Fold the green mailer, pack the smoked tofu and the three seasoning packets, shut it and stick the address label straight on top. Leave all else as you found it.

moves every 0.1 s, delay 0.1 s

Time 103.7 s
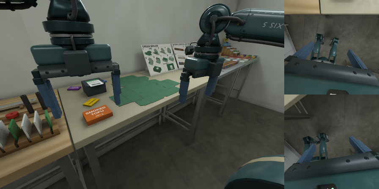C527 R544547333500600500590500543110e605505291 L471537302500600500590500544110e414495255 E475527

hold
R500497500 L500497500
R500491500e500491500 L500491500e500491500
R500483500e500482500 L500483500e500482500
R500477500e500478500 L500477500e500478500
R500475500e499478500 L500475500e501478500
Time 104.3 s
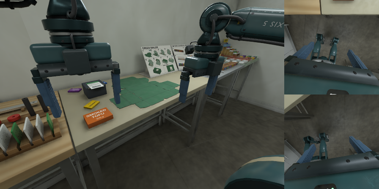C527 R544546333500600500590500543110e605506291 L471536302500600500590500544110e414496255 E475527

R500476500e499478499 L500476500e501479500
R500480500e500480500 L500480500e500480500
R500481500e500480500 L500482500e500480500
R500485500e501482500 L500485500e499481500
R500491500e502488501 L500491500e498487501
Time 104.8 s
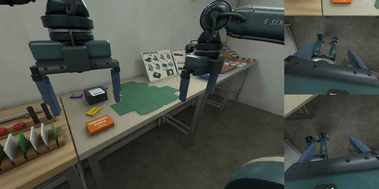C527 R544545333500600500590500543110e605504291 L471535302501600500590499544110e414494255 E475527

R500498500
hold
hold
hold
hold
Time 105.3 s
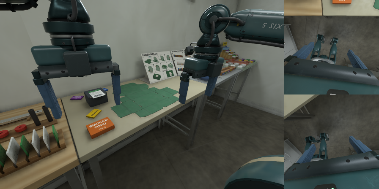C527 R544547333500600500590500543110e605505291 L471537302500600500590500544110e414495255 E475527

B500499500
B501497501
B502495501
B503492502
B504489503
B505487503
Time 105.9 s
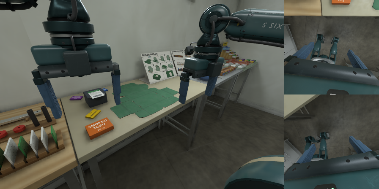C527 R544547333500600500590500543110e606505291 L471537302501600500590499544110e414495255 E475527

B505485503
B506483504
B507480505
B508478505
B509476506
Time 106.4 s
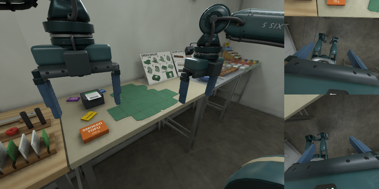C527 R544547333500600500590500543110e606505292 L471537302501600500590499544110e414495255 E475527

B509474506
B510472507
B511471507
B511469507
B512467508
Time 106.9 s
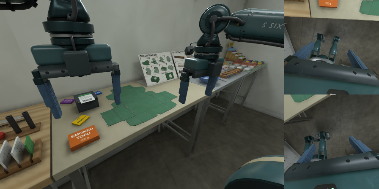C527 R544547333500600500590500543110e605505291 L471537302500600500590499544110e414495255 E475527

B512466509
B513465509
B513464508
B514463508
B514462509
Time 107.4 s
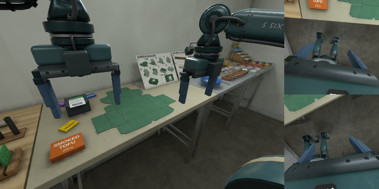C527 R544547333500600500590500543110e607505293 L471537302501600500590499544110e416495256 E475527

R500500500 B514461510
B514461510
B514461509
B514461509
B514461509
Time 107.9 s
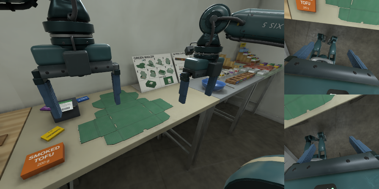C527 R544547333500600500590500543110e605505291 L471537302501600500590499544110e414495255 E475527

B515461510
B515461510
B514461509
B513462509
B513463509
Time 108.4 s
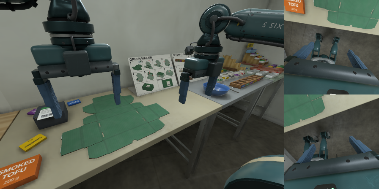C527 R544547333500600500590500543110e606505291 L471537302501600500590499544110e414495255 E475527

B513464508
B513466508
B512467508
B511468508
B511469507
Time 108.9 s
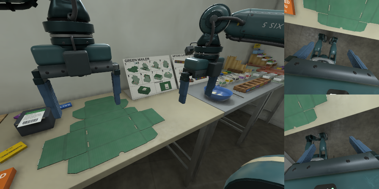C527 R544547333500600500590500543110e606505293 L471537302500600500590500544110e415495256 E475527

B511471507
B510473507
B509475506
B508477505
B507479505
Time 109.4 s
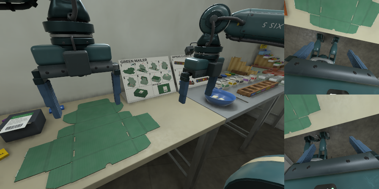C527 R544547333500600500590500543110e605505291 L471537302500600500590500544110e414495255 E475527

B507481505
B506484504
B505486503
B504488503
B503491502
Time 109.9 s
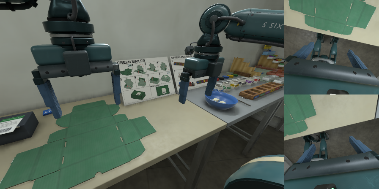C527 R544547333500600500590500543110e605505291 L471537302500600500590500544110e414495255 E475527

B503494502
B502496501
hold
hold
hold
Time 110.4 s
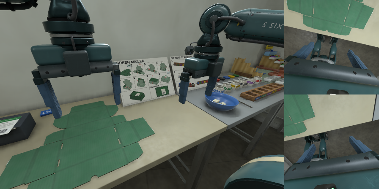C527 R544547333500600500590500543110e606505291 L471537302501600500590499544110e414495255 E475527

hold
hold
E501500
E516506
E545515
E577526
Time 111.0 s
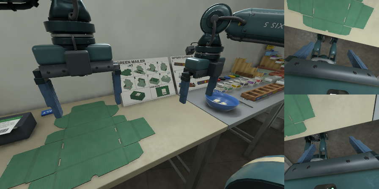C527 R546547333500600500591500542110e606505290 L472537303500600500591499543110e414495256 E476527

E600534
E605536
E590530
E558520
hold
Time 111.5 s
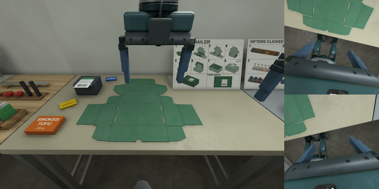C537 R590543301500600500600500495110e623501235 L510533308501600500600499496110e438491294 E503536

hold
hold
hold
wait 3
R501500500
R503500500501501501500
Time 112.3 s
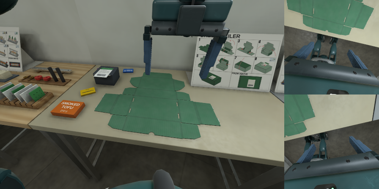C539 R597543292500600500599500485110e624500223 L518532307500600500599499486110e445490300 E509538

R505501499501503502500
R508502499501504503500e503506493
R511502499502504504500e504508491
R513503499503505505500e506512490
R515505498503507507500e508517489
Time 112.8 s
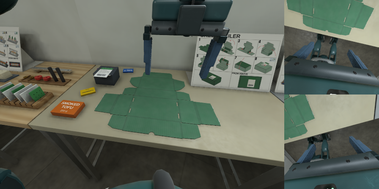C539 R600543291495600502598505480110e625504220 L518532307501600500599499486110e445490300 E509538

R515507499503507508500e508519489
R516509500503507509500e509523489
R515512500503507510500e509526490
R514515502503507511500e509529492
R512517505503507511500e509531496
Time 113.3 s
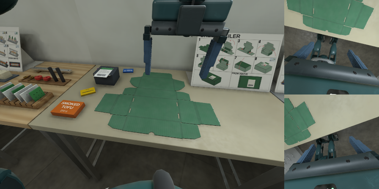C539 R609548291478597511591524467110e630515214 L518532307501600500599499486110e445490300 E509538

R509520507503506512500e508533498
R504522510503504513500e507534504
R499524514502502513500e507536510
R494524519501500512500
R487524523501499512500e504534523 Le500500501
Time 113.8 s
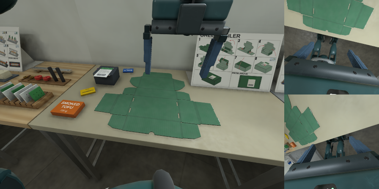C539 R612559296459589517581545462110e634534215 L518532307501600500599499486110e445490300 E509538

R481524526500497511500e502526525
R475519529500495509500e499525532
R470518530499494508500e497521537
R467515530499493506500e495514538
R465511529498492503500e493508540
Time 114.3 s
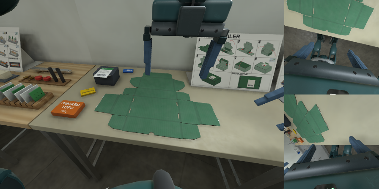C539 R598572312440579512573561468110e634551232 L518532307500600500599500486110e445491300 E509538

R463508528498492501500e491502542
R463505526498492499500e490495539
R465503524498492496500e488488540
R468502522498492493500e486483539
R471501520498493492500e485481535
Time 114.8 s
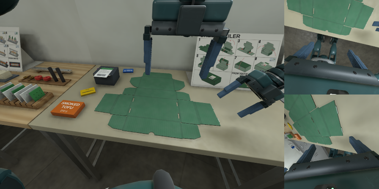C539 R578575326441581498579557477110e629550254 L518532307500600500599500486110e445491300 E509538

R475499519499494490500e485476531
R480498517500495488500e483472527
R485496516500496488500e483470523
R489495514501497487500e483472520
R493494513501498486500e483472516
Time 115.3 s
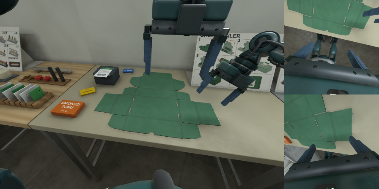C539 R567574336459591492591539485110e620536271 L518532307500600500599500486110e445490300 E509538

R497493512502499487500e483470513
R501492512502500487500e484471509
R504490511502501487500e485474506
R505490510503501488500e486476505
R506490509503501490500e487479503
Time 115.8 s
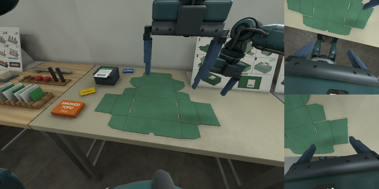C539 R566570342481598494598518487110e610521278 L518532307500600500599500486110e445491300 E509538

R506490507503501491500e489481501
R506491506502501492500e490484501
R506492505502501494500e492487501
R504494503501501496500e495491499
R502496501501501497500
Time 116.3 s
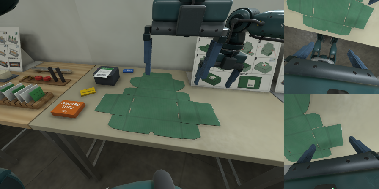C539 R570565346498600499599502485110e605511279 L518532307500600500599499486110e445491300 E509538

R501499501
hold
hold
hold
R492504499500500500475 L496504505500500500460
R482509498 L492510512500500500460
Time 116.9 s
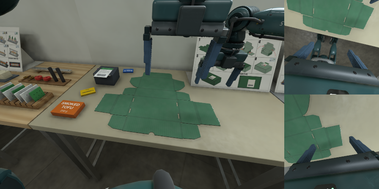C539 R571564346500600500599500485110e604510279 L518532307500600500599499486110e445491300 E509538

R470514499 L485517523500500500460
R461519498 L479523531500500500460
R455522497 L475528536500500500460
R453522497e477502516 L474530538500500500460e479518509
R453522498e474502517 L474530538500500500460e480517508
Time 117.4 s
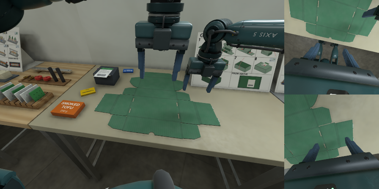C539 R553573345500600500599500485085e598512284 L509543320501600500599499486071e436498305 E509538

R453522497e473505517 L474530538500500500460e482519508
R455522497e473507516 L474530539500500500460
R460520498 L473530539500500501460
R470514498 L473530539501500500465
R480509499 L474530539
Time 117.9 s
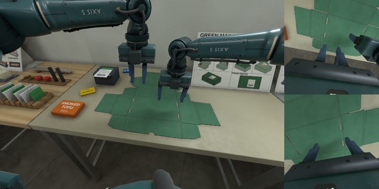C539 R529585343500600500599500485085e583514293 L495559341500600499599500486026e427508309 E509538

R491504500 L474530539
R497501500 L475530539
R500500500 L474530538
R500500500500499500500 L474529538
L476527535
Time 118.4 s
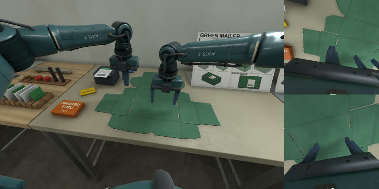C539 R523587343500600500599500485085e579516295 L480576363500600500599500486000e423520313 E509538

L480524531
L486517522
L492509513
L497504506
hold
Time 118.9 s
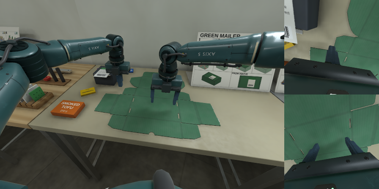C539 R523587343500600500599500486085e579516295 L470587377500600500599500486000e427528316 E509538

hold
hold
R500510500 L499509500
R499520501 L498518501
R499521501 L498520502
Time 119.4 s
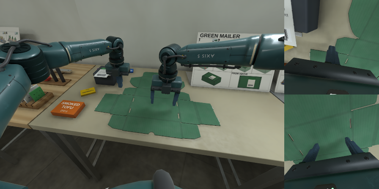C539 R523590343500600500599500486085e579516295 L470590378500600500599500486000e427529316 E509538

R500516500 L498516501
R500512500 L499513500e503501502
R499510500 L500510500500500501500e503501501
hold
R500506500
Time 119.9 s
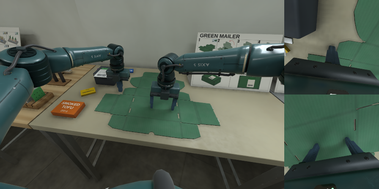C538 R523596344500600501599500486085e578521297 L469597378499600501599501486000e427532317 E509538

hold
hold
R500509500 L505503500
R499512500499500500500 L509501499
R499513500 L511500499
L507499500
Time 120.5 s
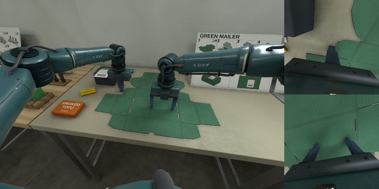C538 R523596344500600500599500486085e578521297 L471597378499600500599501486000e428532317 E509538

L507491500
L509482500
L513478499
L512482499
L500496501499501498500
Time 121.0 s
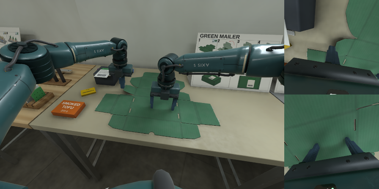C538 R523596344500600500599500486085e579521297 L473589378498600501599502486000e430529317 E509538

L487512503
L486521504
L495522503
R500513500 L504514501
L510503500
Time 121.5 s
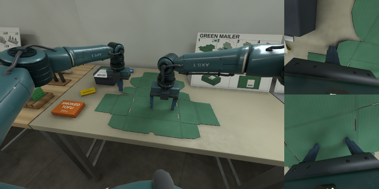C538 R523596344500600500599500486085e578521297 L470596378500600500599500485000e427532317 E509538

L511489500
L511480500
L516477499
L521479498
L530485496499500497500
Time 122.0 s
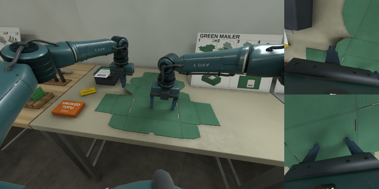C538 R523596344500600500599500486085e578521297 L475589377499600500599501485000e431529317 E509538

L536492495499500494500
L537501496499500491500
L534507497498500489500
L529514497498500488500e503510502
L523520498498500489500e500513502
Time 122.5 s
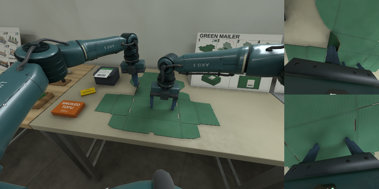C538 R523596344500600500599500486085e578521297 L492585375512599498598488486000e438529318 E509538

L516524499498500491500e499514502
L510524500499500494500
L504517501
L500506502
L496492503500500503500
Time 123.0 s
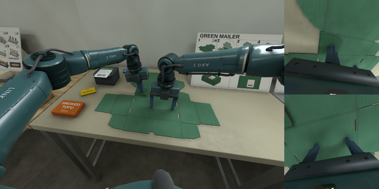C538 R523596344500600500599500486085e578521298 L500594373525597497596475486000e437535319 E509538

L490479503500500506500
L481474504501500509500
L472479506502500512500
L465486507502500513500
L461492505501500511500
